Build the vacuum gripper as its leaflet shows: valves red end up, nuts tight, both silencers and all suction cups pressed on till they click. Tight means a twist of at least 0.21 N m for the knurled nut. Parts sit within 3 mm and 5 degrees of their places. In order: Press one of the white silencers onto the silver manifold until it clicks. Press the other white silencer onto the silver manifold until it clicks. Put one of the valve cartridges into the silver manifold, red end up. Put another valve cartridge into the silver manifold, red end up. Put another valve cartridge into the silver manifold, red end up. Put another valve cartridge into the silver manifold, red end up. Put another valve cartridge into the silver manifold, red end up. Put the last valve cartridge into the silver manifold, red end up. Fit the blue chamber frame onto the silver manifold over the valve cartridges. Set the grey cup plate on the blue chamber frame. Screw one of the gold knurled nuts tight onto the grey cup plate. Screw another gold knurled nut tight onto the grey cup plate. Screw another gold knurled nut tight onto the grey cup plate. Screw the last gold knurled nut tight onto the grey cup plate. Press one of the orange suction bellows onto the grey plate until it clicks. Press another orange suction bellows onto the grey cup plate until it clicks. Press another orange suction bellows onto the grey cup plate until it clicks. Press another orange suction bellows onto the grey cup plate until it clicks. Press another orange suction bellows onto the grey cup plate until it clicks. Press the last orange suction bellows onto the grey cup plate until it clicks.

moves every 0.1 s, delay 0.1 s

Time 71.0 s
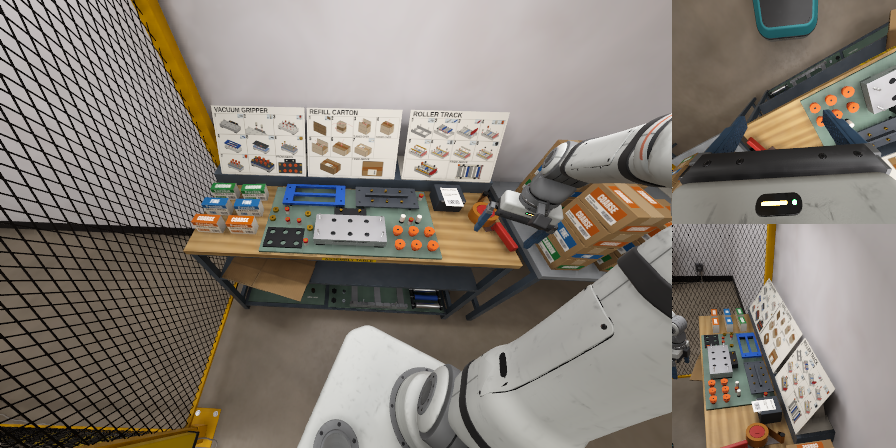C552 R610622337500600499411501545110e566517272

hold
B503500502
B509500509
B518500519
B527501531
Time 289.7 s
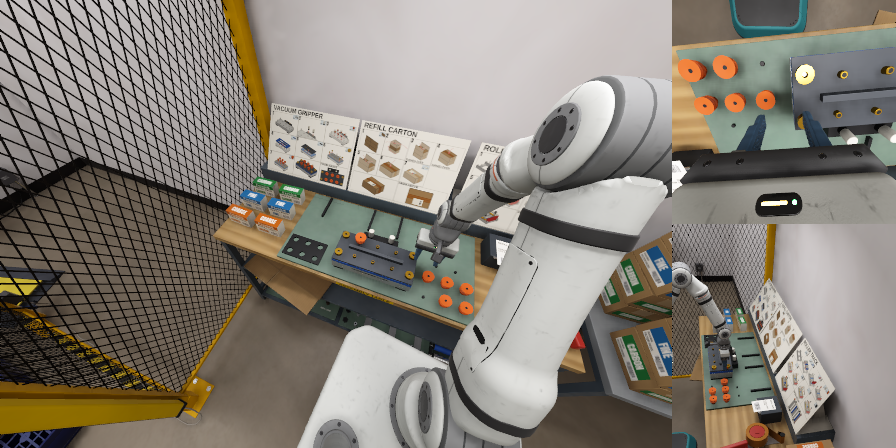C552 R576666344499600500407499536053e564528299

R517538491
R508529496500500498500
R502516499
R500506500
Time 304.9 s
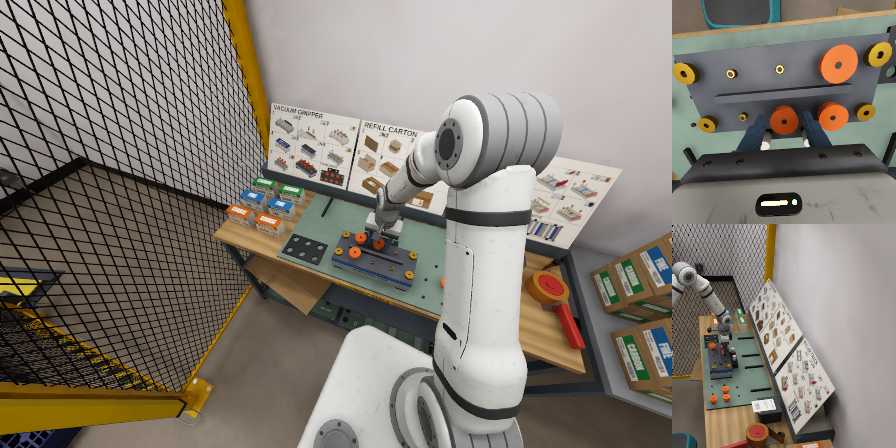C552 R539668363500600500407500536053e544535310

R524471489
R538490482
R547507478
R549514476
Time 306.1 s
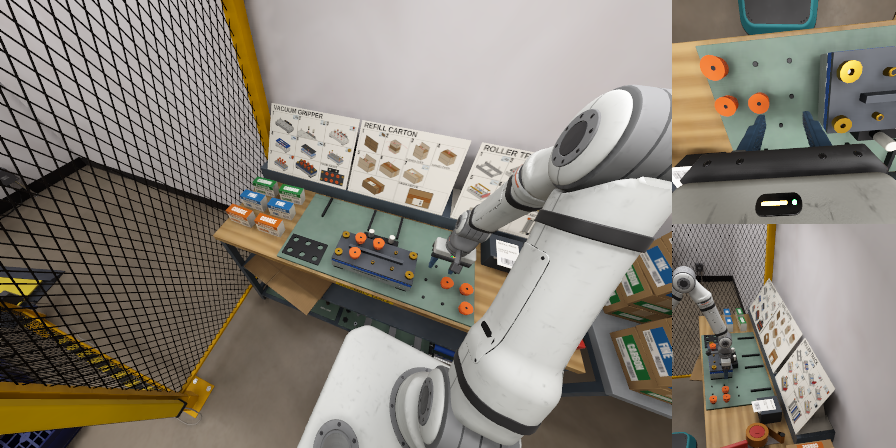C552 R591672338499600500407499536053e572531300

R524526488
R512521494
R504513498
R501505500500500499500
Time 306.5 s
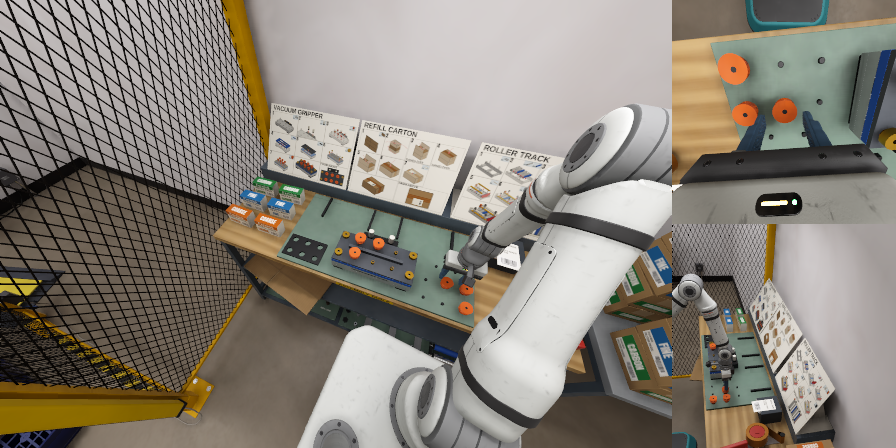C552 R599681334499600500407500536053e582537303

R500501500
hold
hold
R499508500
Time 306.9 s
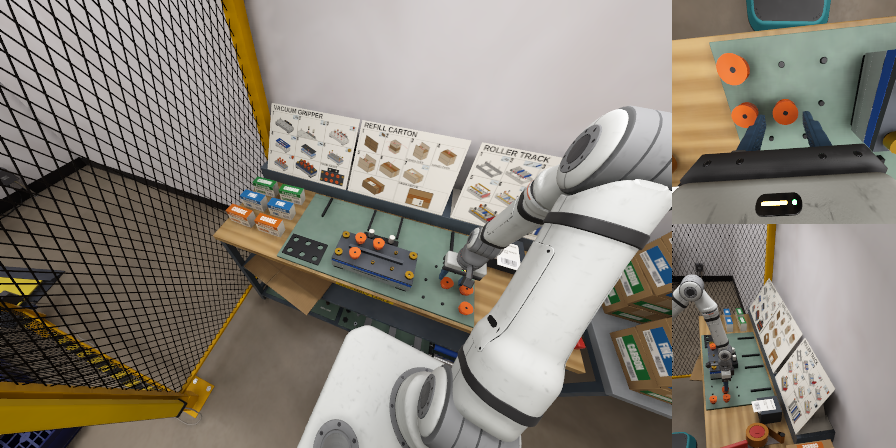C552 R599682334500600500407500536053e582538305

R498517499
R498520499
R498516499
R499509499
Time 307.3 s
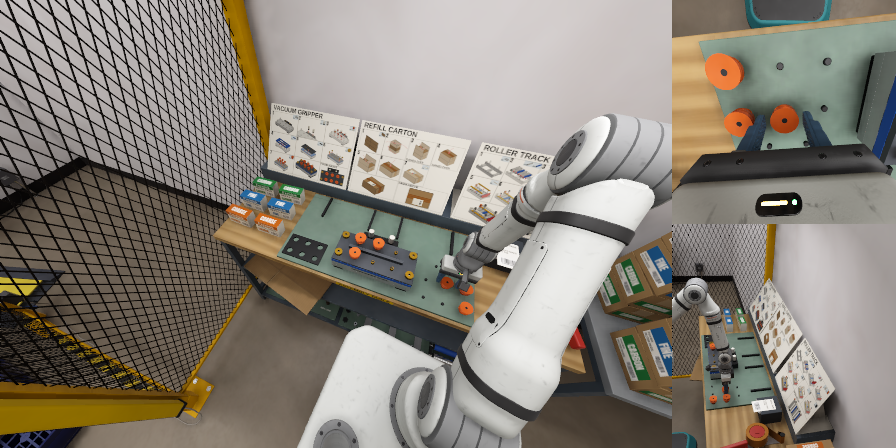C552 R599688334500600499407500536053e584541308

hold
R500500500
hold
R500500500500500500460
R500500500500500500460
R500500500500500500460
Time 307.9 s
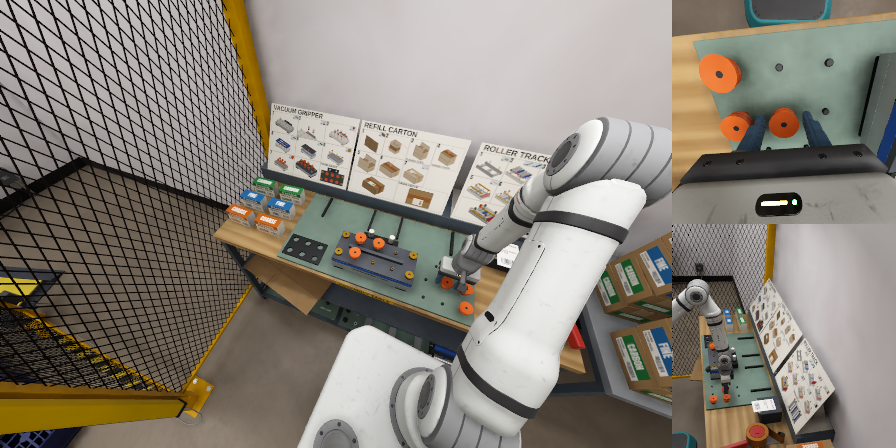C552 R599690334500600500407500536053e585543310

R500500500500500500460
R500500500500500500461
hold
R500498500
R500491500
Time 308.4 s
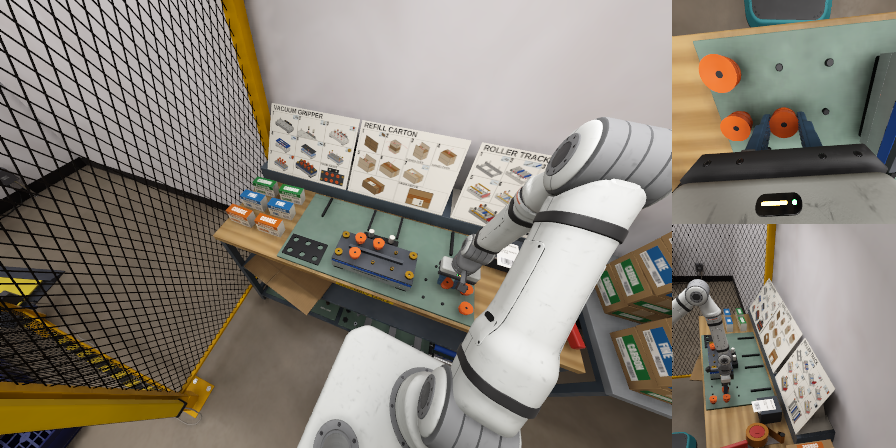C552 R599690334500600500407500536037e585543310

R499480500
R498465500
R494454501
R480456504
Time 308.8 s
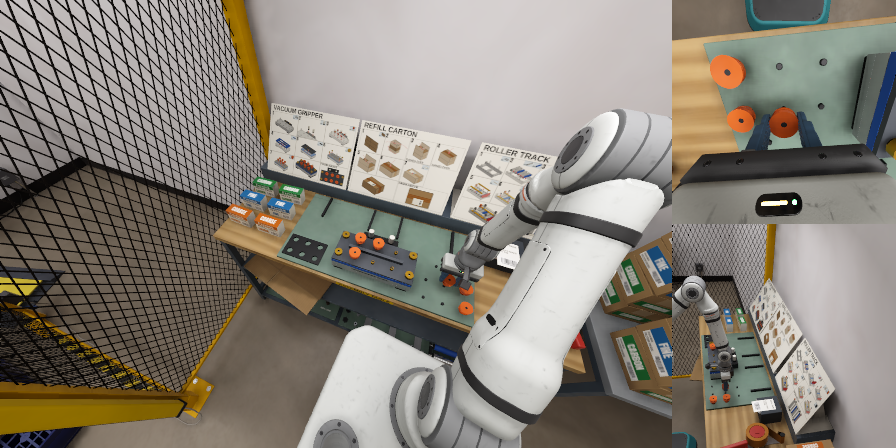C552 R598682334500600500407500536037e582537304

R464466508
R452478511
R447485511
R446490511
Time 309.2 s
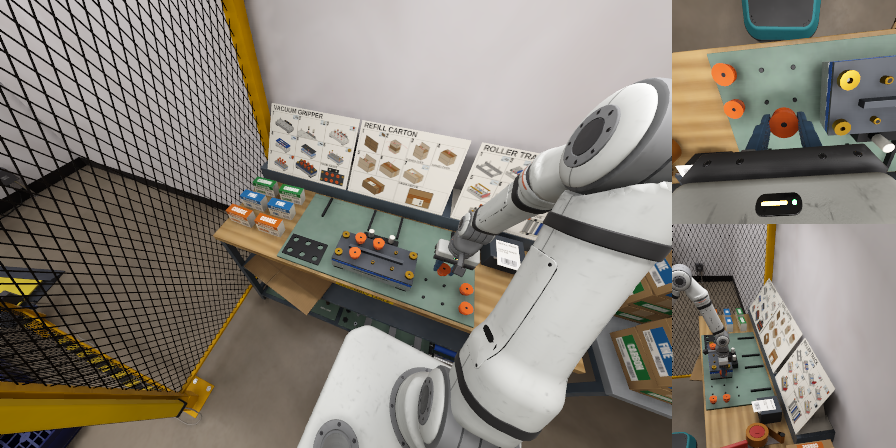C552 R586667336501600499407501536037e569528296

R445493511
R444495512
R444496511
R444498511
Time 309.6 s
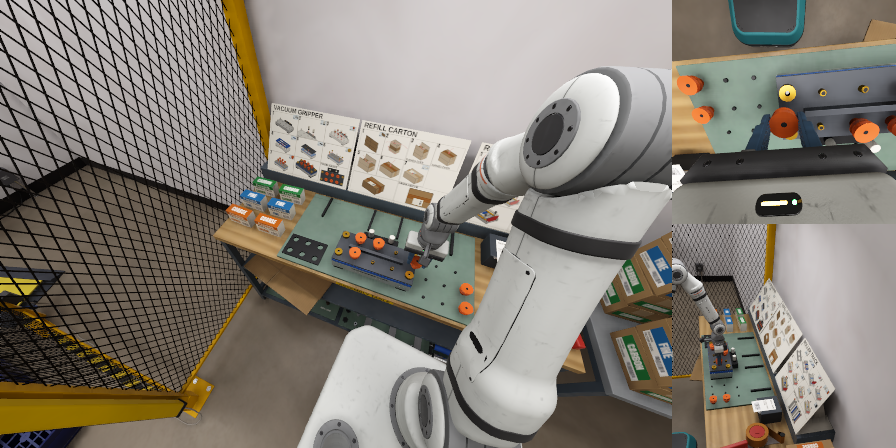C552 R564664341501600499407501536037e557525295

R445499511
R449502511
R456505509
R470509506
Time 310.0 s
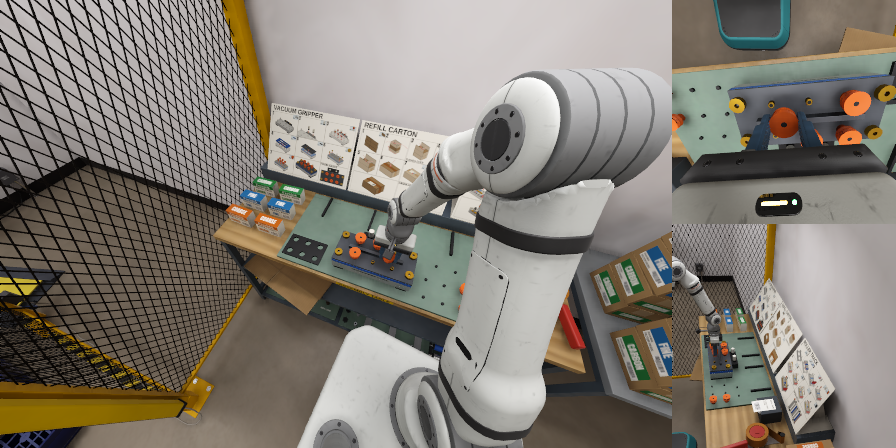C552 R542663345501600500407501536037e546526297

R483510504
R493507502
hold
hold
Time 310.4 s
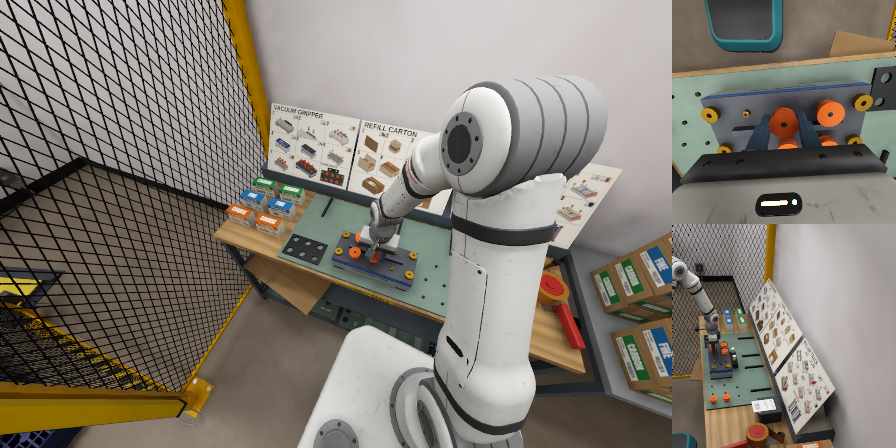C552 R533667347501600500407501536037e541529301

hold
R501504500
R501509501
R501512500
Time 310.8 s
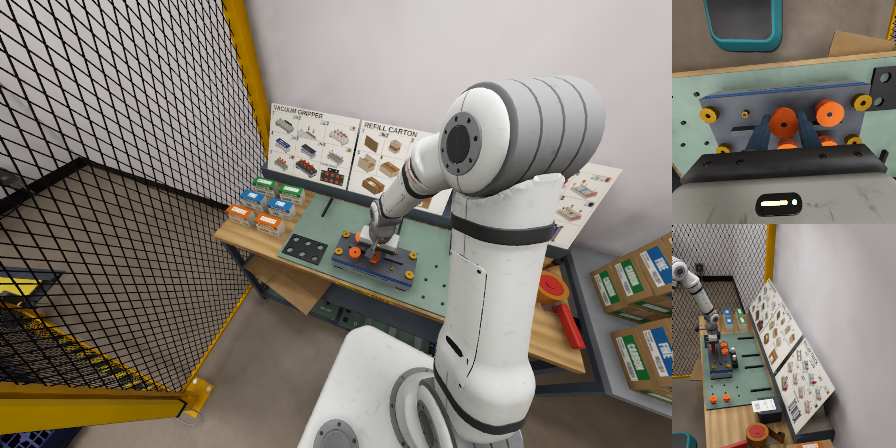C552 R533667347501600500407501536037e541529301

R500512500
R500511500
R500510500
R500506500
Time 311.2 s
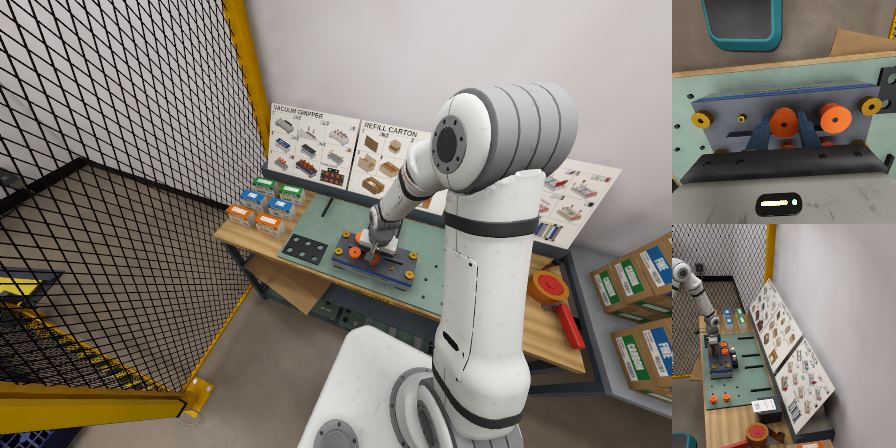C552 R533672347500600500407500536037e540532305

hold
hold
R500502499
R500500500
R500499500
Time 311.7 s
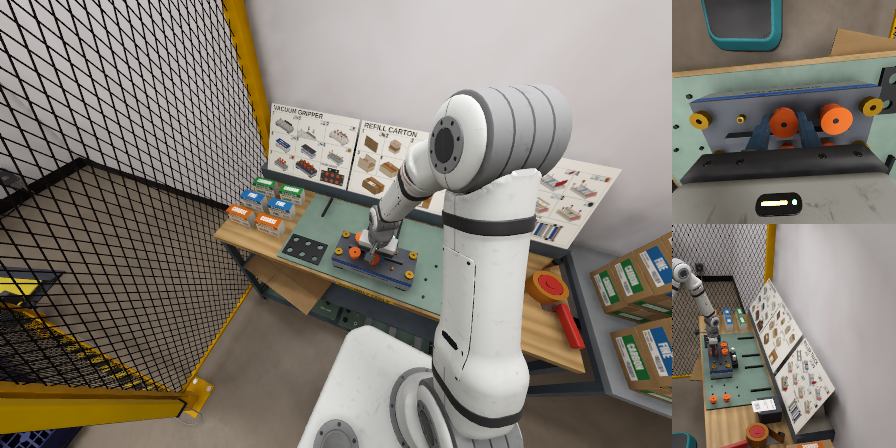C552 R533672348501600500407501536037e540532305

hold
hold
R500499500500500500516
hold
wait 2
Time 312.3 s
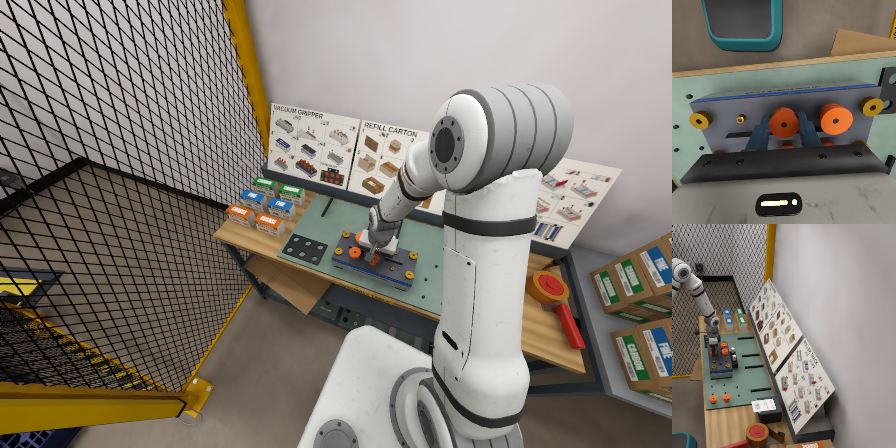C552 R533672347501600500407501536042e540532305

hold
hold
R500495499
R500486499
R505475498
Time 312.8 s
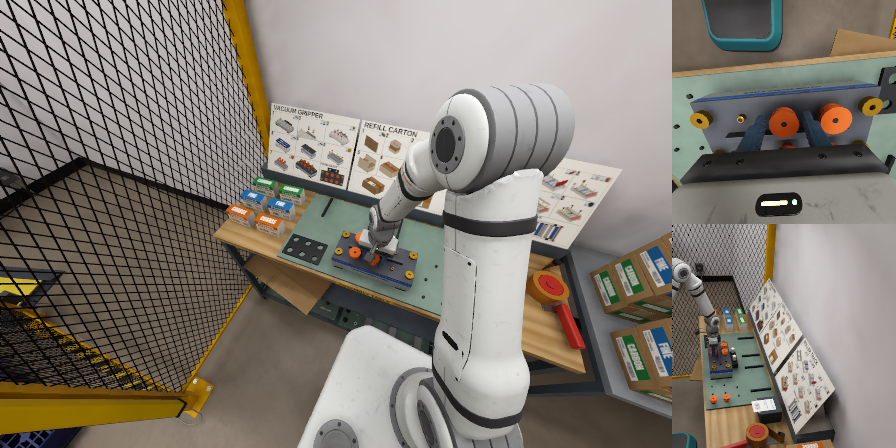C552 R533671347501600500407501536053e540531304

R512465494
R525471488
R538491481
R548509478
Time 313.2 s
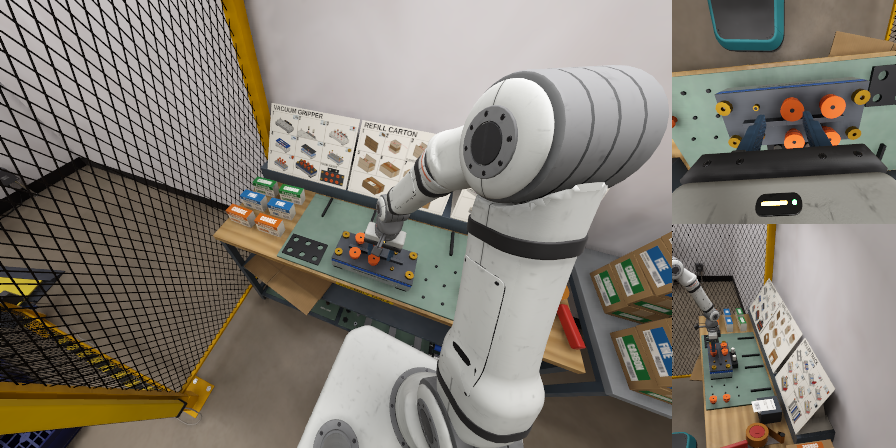C552 R538660345501600500407500536053e544524294

R551515477
R551515477
R550515476
R550515476
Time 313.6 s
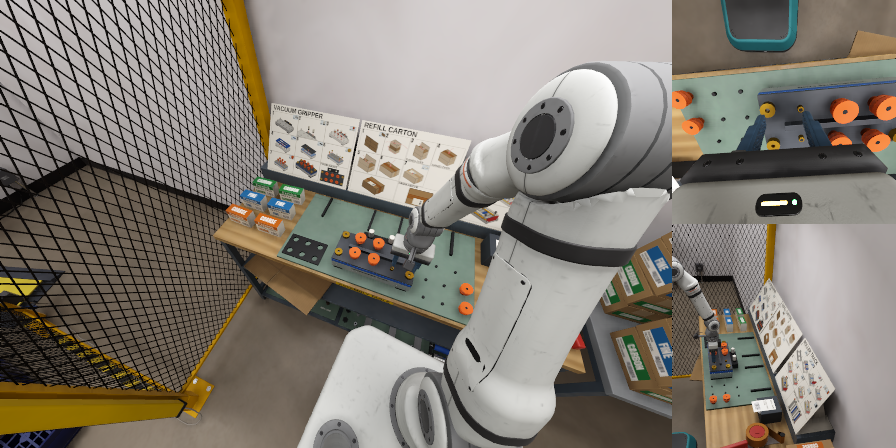C552 R558664336500600500407500536053e554524293

R551515476
R551516476
R551516476
R550516476
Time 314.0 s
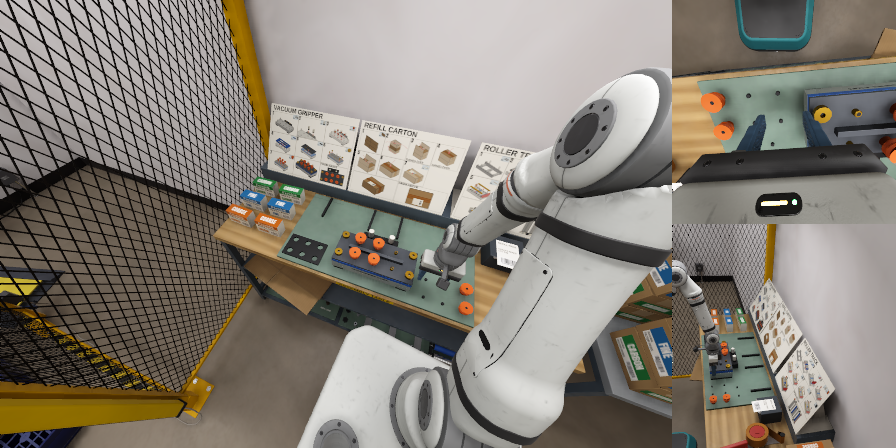C552 R578670326500600500407500536053e567526294

R551515476
R549515477
R545515479
R534515483
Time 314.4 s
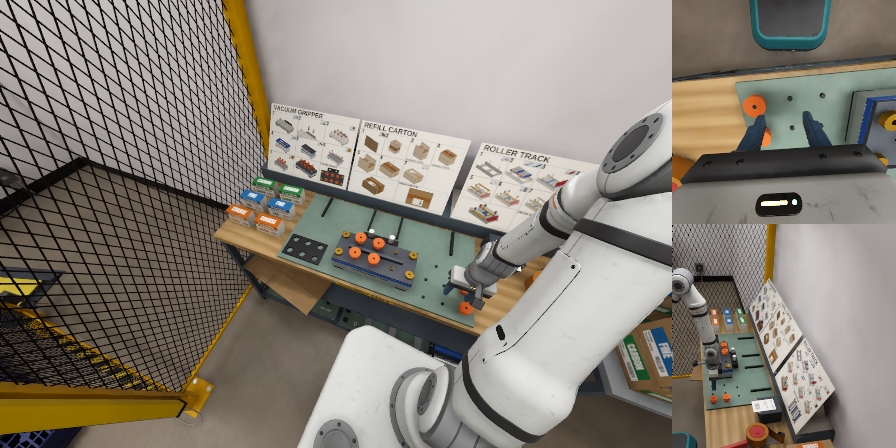C552 R596675318499600500407500536053e582530293

R521514489
R510510495
hold
R501501500
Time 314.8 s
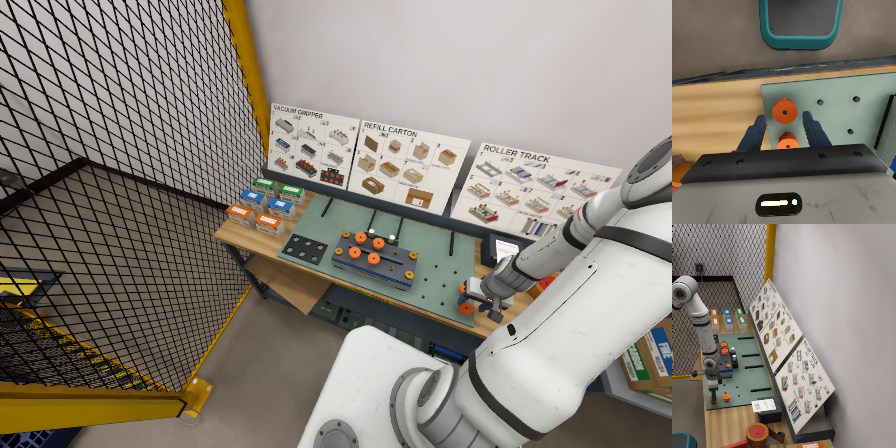C552 R608682312500600500407500536053e591534293

hold
hold
R499509500
R498517499
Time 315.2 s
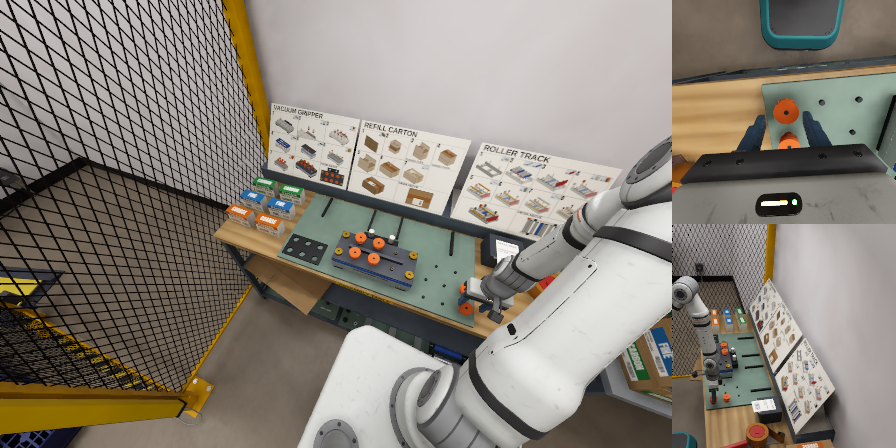C552 R608682312500600500407500536053e591534293

R497520499
R498516499
R498509499
hold
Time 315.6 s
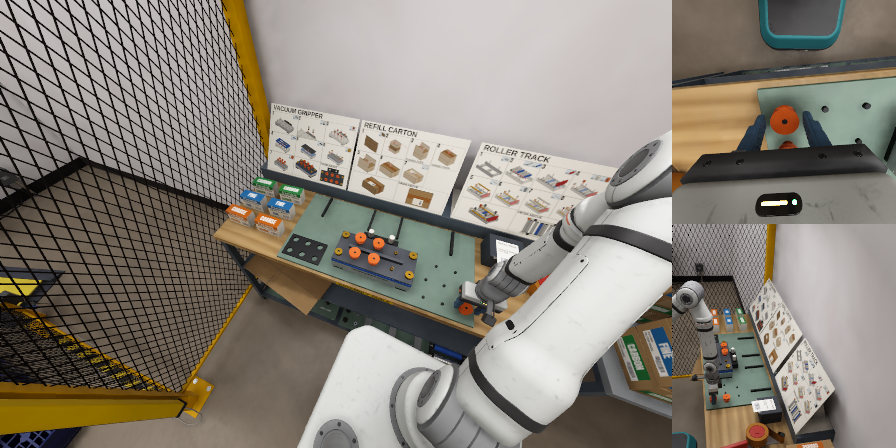C552 R607689312500600499407500536053e595540298

hold
hold
R500500500500500500460
R500500500500500500460
R500500500500500500460
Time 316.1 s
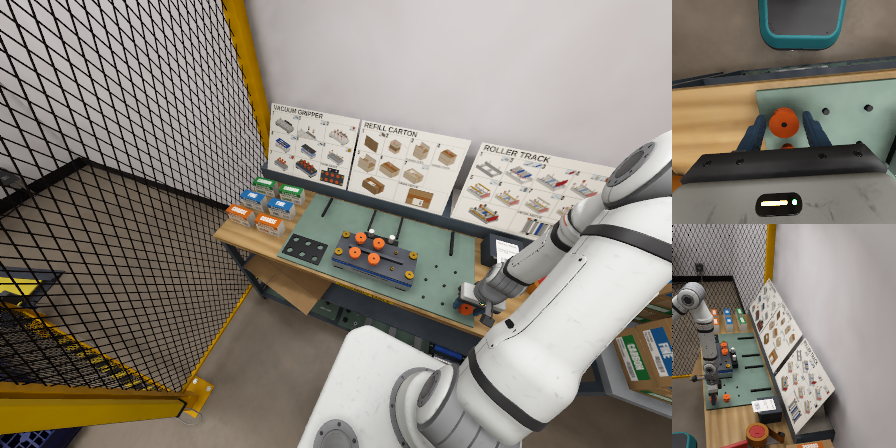C552 R607690312500600500407500536053e596540299

R500500500500500500460
R500500500500500500490
R500500500500500500490
R500495500500500500490
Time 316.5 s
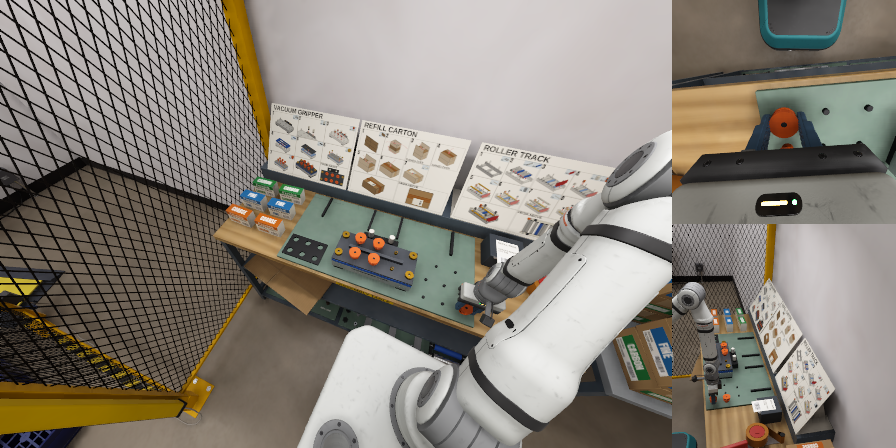C552 R607690312500600500407500536037e596540299

R500487500500500500490
R496476503
R489466509
R479464519
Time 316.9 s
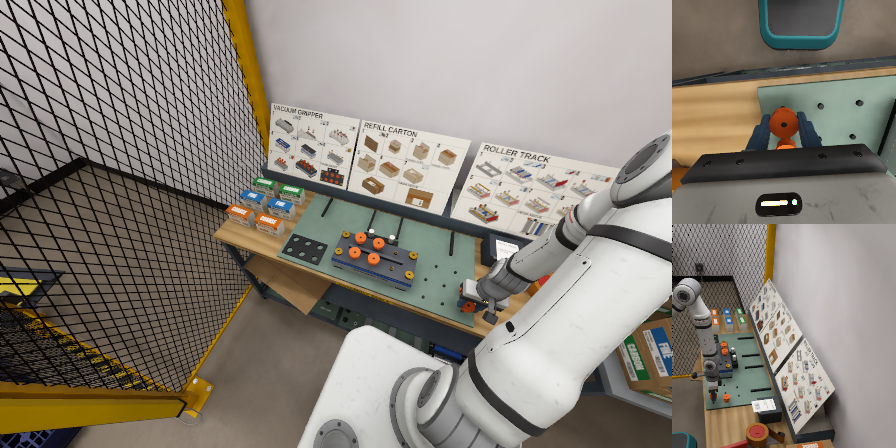C552 R606683313500600500407500536037e592536296

R469471527
R463479533
R461484535
R460485535
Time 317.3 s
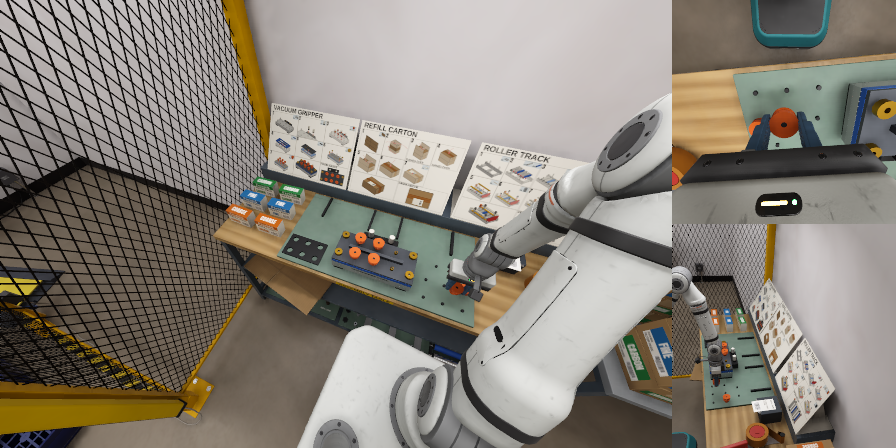C552 R594672323501600499407501536037e578528293

R459486535
R459488536
R459488536
R459489536
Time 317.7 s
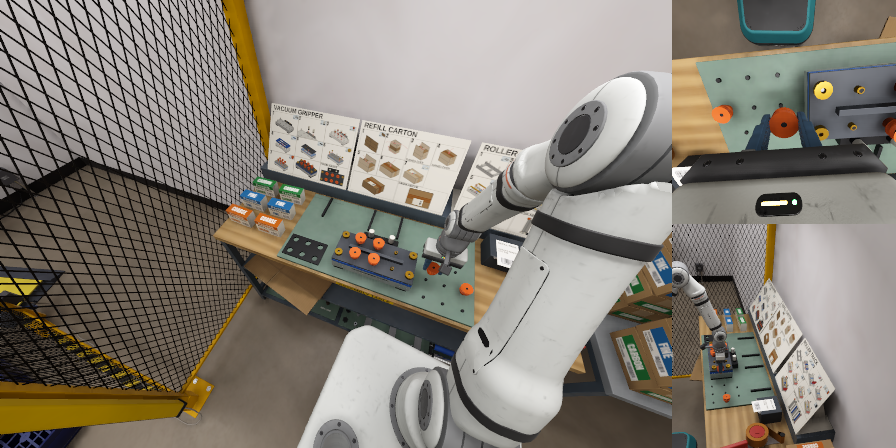C552 R577666338501600499407501536037e566527296

R459491536
R460496534
R464502531
R473507523
